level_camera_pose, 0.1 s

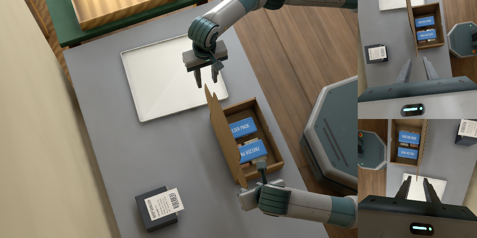R 26 1587 718, 4 99 -13, -95 0 -33, 41. L 155 1600 362, -12 94 32, 94 1 34, 40. Base. Camera 1850, -4 94 35, 100 4 0
R507897429504599487405500467041 L539900341488594532594501534040 B500500500

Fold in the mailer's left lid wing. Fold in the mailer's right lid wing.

hold
